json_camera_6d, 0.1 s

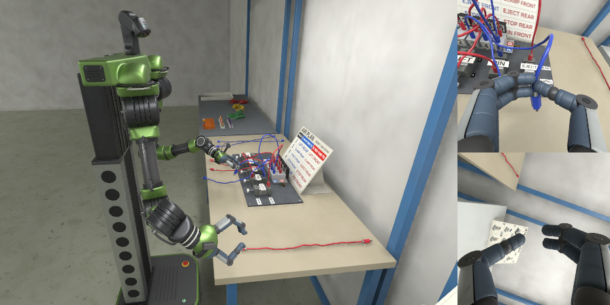R 46 244 742, 94 3 33, 3 -100 2, 24, tips 0 -21 130, 12 20 130, -12 20 131. L 59 78 1388, 86 48 18, 4 28 -96, 0, tips 0 8 128, 12 -6 130, -12 -8 130. Base. Camera 804, 0 -91 -40
{"right": {"position": [0.046, 0.244, 0.742], "rotation": [-0.334, 0.010, 0.942, 0.025, -0.999, 0.020], "gripper": 0.024, "thumb": [0.000, -0.021, 0.130], "index": [0.012, 0.020, 0.130], "middle": [-0.012, 0.020, 0.131]}, "left": {"position": [0.059, 0.078, 1.388], "rotation": [0.510, -0.832, -0.218, 0.043, 0.278, -0.960], "gripper": 0.000, "thumb": [0.000, 0.008, 0.128], "index": [0.012, -0.006, 0.130], "middle": [-0.012, -0.008, 0.130]}, "base": [0.000, 0.000, 0.000]}

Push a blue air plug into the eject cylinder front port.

{"right": {"position": [0.047, 0.244, 0.742], "rotation": [-0.334, 0.011, 0.942, 0.024, -0.999, 0.021], "gripper": 0.024, "thumb": [0.000, -0.022, 0.129], "index": [0.012, 0.020, 0.130], "middle": [-0.012, 0.020, 0.130]}, "left": {"position": [0.087, 0.081, 1.395], "rotation": [0.362, -0.874, -0.324, -0.022, 0.339, -0.940], "gripper": 0.000, "thumb": [0.000, -0.002, 0.121], "index": [0.012, 0.001, 0.126], "middle": [-0.012, 0.001, 0.125]}, "base": [0.000, 0.000, 0.000]}
